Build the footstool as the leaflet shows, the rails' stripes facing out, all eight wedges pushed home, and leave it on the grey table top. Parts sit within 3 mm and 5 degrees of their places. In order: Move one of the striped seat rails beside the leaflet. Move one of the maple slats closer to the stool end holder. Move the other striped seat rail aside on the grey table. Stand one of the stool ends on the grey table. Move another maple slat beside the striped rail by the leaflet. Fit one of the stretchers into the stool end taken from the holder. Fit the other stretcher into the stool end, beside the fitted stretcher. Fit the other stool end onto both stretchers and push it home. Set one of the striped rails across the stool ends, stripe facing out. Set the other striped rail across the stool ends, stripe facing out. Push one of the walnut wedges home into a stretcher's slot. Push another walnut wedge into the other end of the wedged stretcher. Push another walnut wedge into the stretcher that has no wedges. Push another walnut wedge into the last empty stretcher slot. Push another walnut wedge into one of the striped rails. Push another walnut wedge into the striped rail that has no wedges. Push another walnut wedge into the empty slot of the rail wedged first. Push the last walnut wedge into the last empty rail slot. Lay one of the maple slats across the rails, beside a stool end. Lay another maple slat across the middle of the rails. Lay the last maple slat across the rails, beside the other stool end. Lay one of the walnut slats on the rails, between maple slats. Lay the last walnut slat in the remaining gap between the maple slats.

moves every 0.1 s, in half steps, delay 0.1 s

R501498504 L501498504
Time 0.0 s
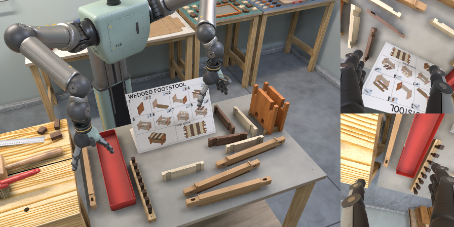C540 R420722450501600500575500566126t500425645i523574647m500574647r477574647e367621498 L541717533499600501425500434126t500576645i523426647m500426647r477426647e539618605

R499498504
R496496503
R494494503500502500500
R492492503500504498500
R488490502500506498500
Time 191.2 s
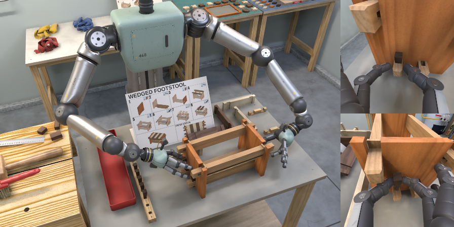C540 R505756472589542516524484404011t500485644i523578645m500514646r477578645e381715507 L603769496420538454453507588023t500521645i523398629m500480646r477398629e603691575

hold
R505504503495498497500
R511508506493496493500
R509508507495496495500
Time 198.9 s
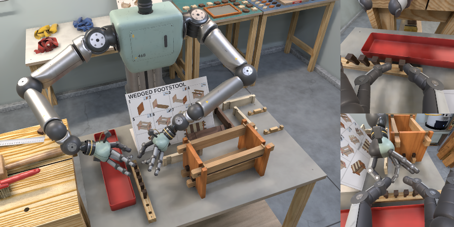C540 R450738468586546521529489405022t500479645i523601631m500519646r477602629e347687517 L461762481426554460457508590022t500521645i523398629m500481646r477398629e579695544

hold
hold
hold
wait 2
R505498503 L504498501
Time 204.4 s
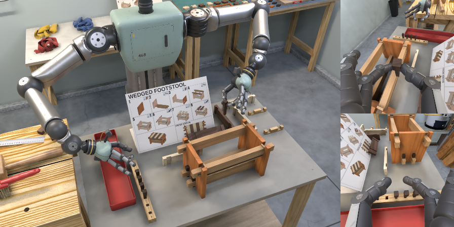C540 R450738468587546520528489405022t500479645i523601631m500519646r477602629e347687517 L559712515437548439438516576010t500514644i523422645m500486646r477418644e608659634

L615528508496508503500e506506485
L610544505498508502500e513508468
L608554501498510502500
L593572498498510502500
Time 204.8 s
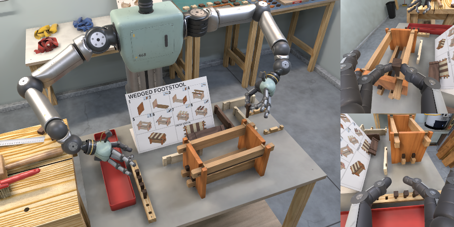C540 R450738468587546520528489405022t500479645i523601631m500519646r477602629e347687517 L584719516433545442442517580010t500514644i523422645m500486646r477418644e609660632

R498498500 L582586491498510502500
L559600487498510502500t500473485m500543470r500501500
L532606483498508502500
L503604483500506500500
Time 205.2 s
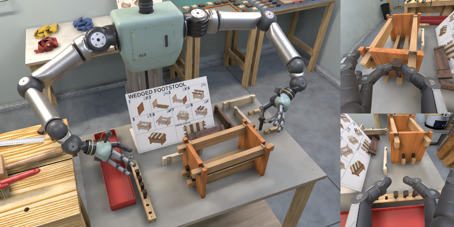C540 R451738468586546520528489405022t500479645i523601631m500519646r477602629e347687517 L600739513427543447449516584010t500514644i523422645m500486646r477419644e613665616

L481590483500504500500r500503501
L463564484500502500500
L457534484
L470512491
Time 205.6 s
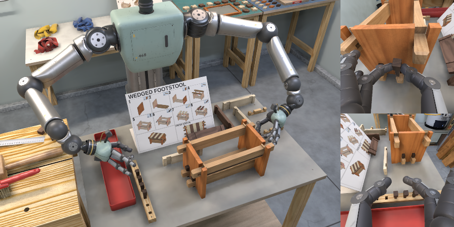C540 R450738468586546520528489405022t500479645i523601631m500519646r477602629e347687517 L595757510425542450452516586010t500514644i523422645m500486646r477422645e612674603

L489502498
hold
hold
L498498502
hold
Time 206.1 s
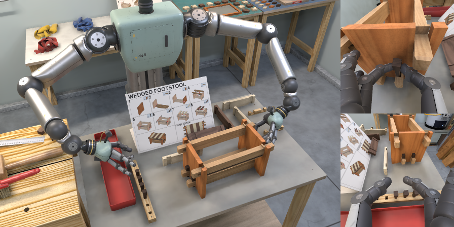C540 R450738468586546520528489405022t500479645i523601631m500519646r477602629e347687517 L593758509425542449451516586010t500514644i523422645m500486646r477422645e612675603

L494500503498500500500
L488506504496500501500
L486510502494500501500
L490510502
L496506503
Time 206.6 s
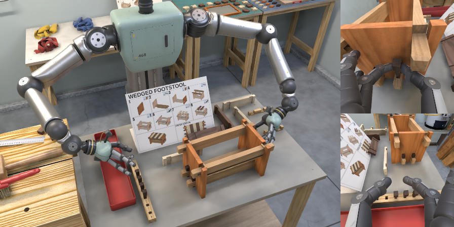C540 R450738468587546520528489405022t500479645i523601631m500519646r477602629e347687517 L591759509425541448451518585010t500514644i523422645m500486646r477422645e612677603

L497502505
L496502503502500500500
L496500501506500499500
L498502498510500498500
